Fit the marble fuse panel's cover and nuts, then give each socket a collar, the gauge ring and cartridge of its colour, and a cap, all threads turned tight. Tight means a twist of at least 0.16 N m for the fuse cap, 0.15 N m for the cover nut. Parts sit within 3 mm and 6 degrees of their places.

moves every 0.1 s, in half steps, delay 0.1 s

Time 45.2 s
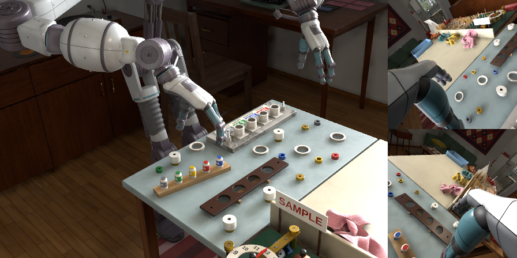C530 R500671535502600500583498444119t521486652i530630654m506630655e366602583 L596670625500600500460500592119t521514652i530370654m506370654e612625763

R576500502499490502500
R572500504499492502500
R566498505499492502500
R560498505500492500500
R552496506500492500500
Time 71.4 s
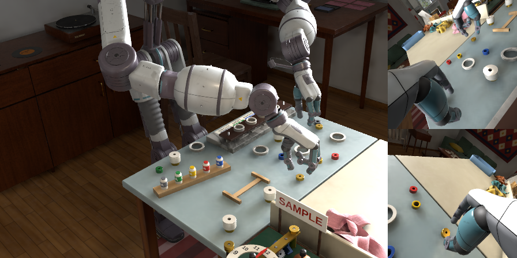C530 R573713546500600500590500456022t522528653i522586654m509554593e439638582 L592713621500600500459500591024t522473653i523412655m508446593e602644759

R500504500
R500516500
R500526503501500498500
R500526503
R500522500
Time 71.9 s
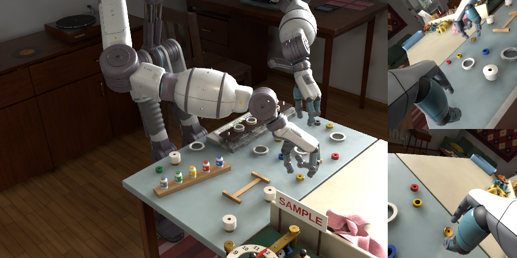C530 R573717546501600500590500456024t522527653i522588655m509554593e439640583 L592713621500600500459500591024t522473653i523412655m508446593e602644759

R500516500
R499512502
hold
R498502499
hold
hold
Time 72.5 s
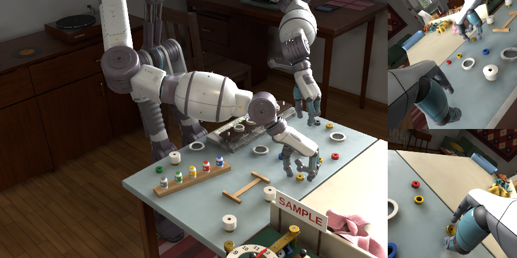C530 R573720546501600500590499456024t522527653i522588655m509554593e440641584 L592713621500600500459500591024t522473653i523412655m508446593e602644759

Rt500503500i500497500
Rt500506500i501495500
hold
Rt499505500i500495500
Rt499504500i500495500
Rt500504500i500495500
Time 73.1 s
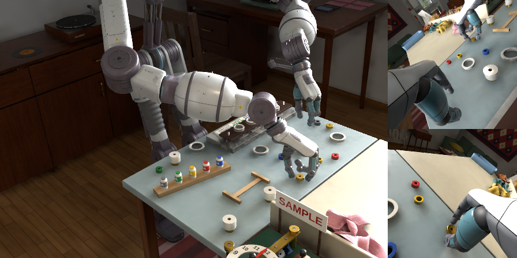C530 R573720546501600500590499456014t521534653i523583655m509554593e440641584 L592713621500600500459500591024t522473653i523412655m508446593e602644759

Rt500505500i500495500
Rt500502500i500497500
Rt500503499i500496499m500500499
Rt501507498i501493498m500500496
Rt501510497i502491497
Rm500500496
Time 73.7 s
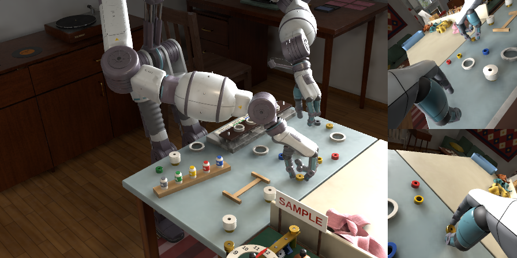C530 R573720546501600500590499456010t521536653i523578655m509554591e440641584 L592713621500600500459500591024t522473653i523412655m508446593e602644759

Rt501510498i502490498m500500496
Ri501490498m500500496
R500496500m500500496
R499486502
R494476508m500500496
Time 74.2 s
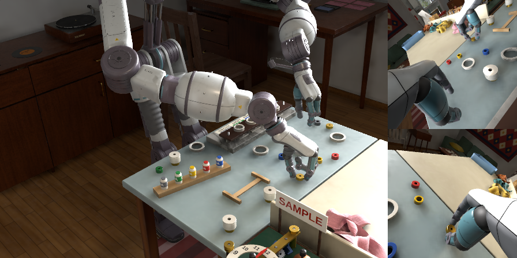C530 R573719546501600500590499456009t521537653i524578655m509554585e440641584 L592713621500600500459500591024t522473653i523412655m508446593e602644759

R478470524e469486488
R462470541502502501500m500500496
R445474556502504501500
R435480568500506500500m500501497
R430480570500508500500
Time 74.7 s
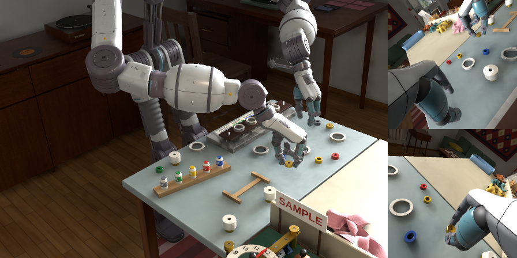C530 R563712556500600500589500454009t521537653i524578655m509555580e429639582 L592713621500600500459500591024t522473653i523412655m508446593e601644759

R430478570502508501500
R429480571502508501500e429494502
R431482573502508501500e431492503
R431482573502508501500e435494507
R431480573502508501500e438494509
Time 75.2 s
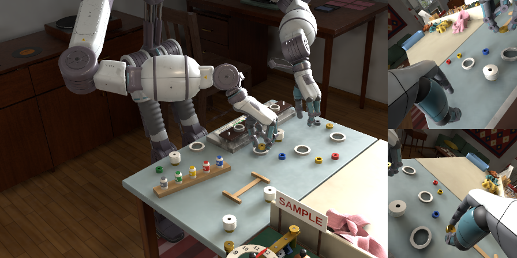C530 R544706575501600499585499447009t522537653i523578655m509555579e408640583 L592713621500600500459500591024t522473653i523412655m508446593e602645759

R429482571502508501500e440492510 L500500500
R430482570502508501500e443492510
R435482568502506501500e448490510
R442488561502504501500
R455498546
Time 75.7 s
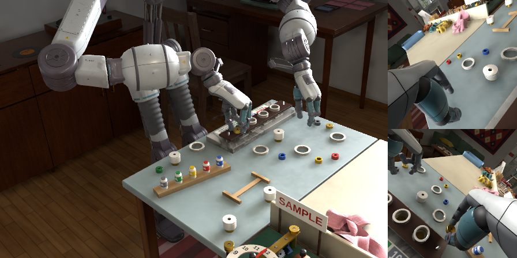C530 R526701593501600499581499442009t522537653i523578655m509555579e392638586 L592713621500600500459500591024t522473653i523412655m508446593e602645759

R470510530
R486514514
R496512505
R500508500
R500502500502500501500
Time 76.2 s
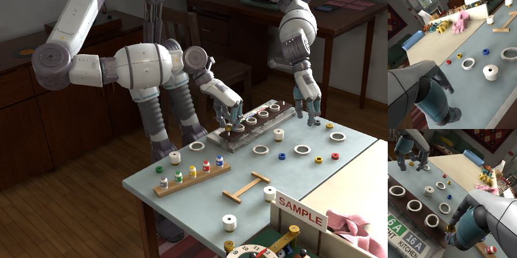C530 R521703599501600500581499441009t522537653i523578655m509555579e386638588 L592713621500600500459500591024t522473653i523412655m508446593e602644759

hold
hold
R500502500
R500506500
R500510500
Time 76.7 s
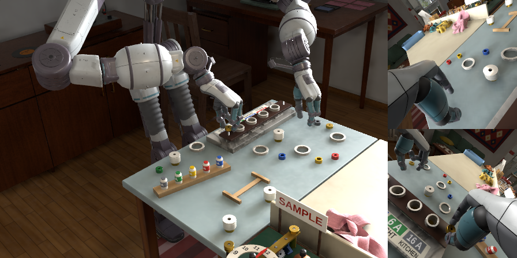C530 R521704599500600500581500441009t522537653i523578655m509555579e386638588 L592713621500600500459500591024t522473653i523412655m508446593e602644759

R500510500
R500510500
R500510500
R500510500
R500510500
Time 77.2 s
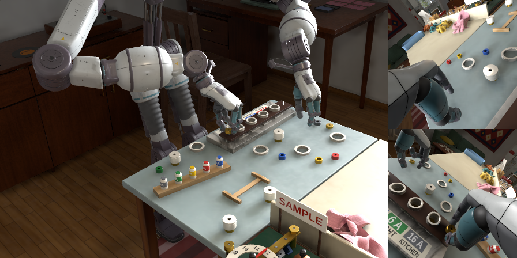C530 R521706599500600501581500441009t522537653i523578655m509555579e386639588 L592713621500600500459500591024t522473653i523412655m508446593e602644759

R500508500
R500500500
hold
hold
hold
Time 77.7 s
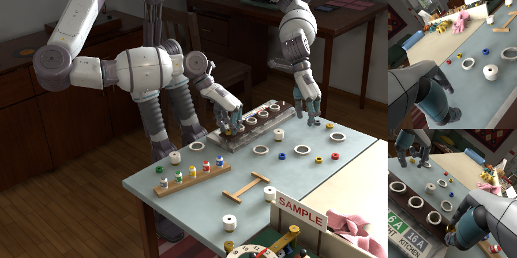C530 R521707599500600501581500441009t522537653i523578655m509555579e386639589 L592713621500600500459500591024t522473653i523412655m508446593e602645759

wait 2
L500498500
L506486499
L516476500500502500500
L538476500500508500500
L561488501500516500500
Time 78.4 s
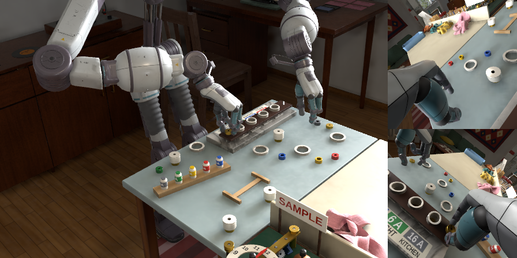C530 R521707599500600500581500441009t522537653i523578655m509555579e386639589 L594709621500600500461500592024t522473653i523412655m508446593e602643759

L576496502500518500500
L576504502499518502500
L564510500499514502500
L547516502500510500500
L526518500
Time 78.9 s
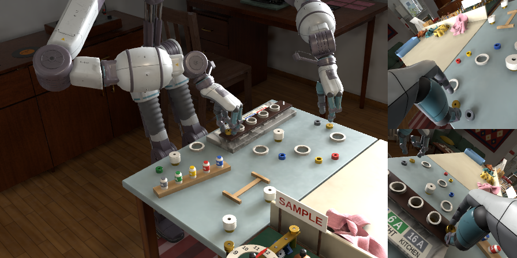C530 R521707599500600500581500441009t522537653i523578655m509555579e386639589 L612710621500600500475500597024t522473653i523412655m508446593e607636761

L508514499500502500500
L500510500
hold
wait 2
L501502498t500502500i499497500
L501506496
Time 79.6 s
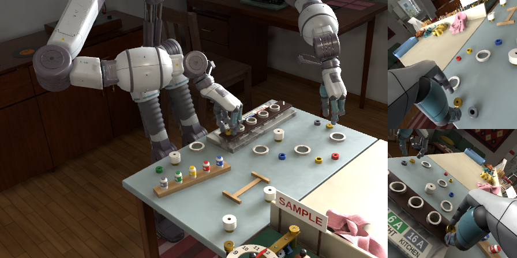C530 R521707599500600500581500441009t522537653i523578655m509555579e386639589 L614713622500600500476500597024t522473653i523412655m508446593e607636760

L499510494
L500512497
L501510498t500501500e501498498
L501510498
L501510498
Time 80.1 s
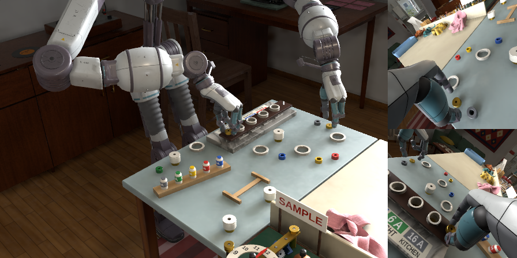C530 R521707599500600500581500441009t522537653i523578655m509555579e386639589 L614715621500600500476500597027t521475653i522409655m508446593e606636759

L499512502
L499512502
L500512500
L498512499
L501510498
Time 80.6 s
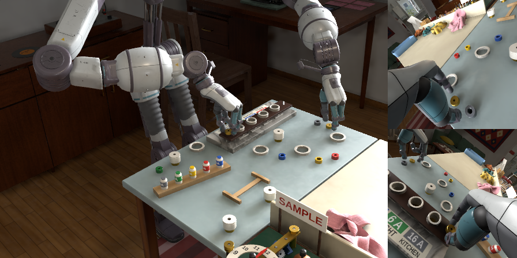C530 R521707599500600500581500441009t522537653i523578655m509555579e386639589 L614718621500600500476500597027t521475653i522409655m508446593e606638758

L500510500
L500512500
L500512500
R500500500 L499500502i500499500
hold
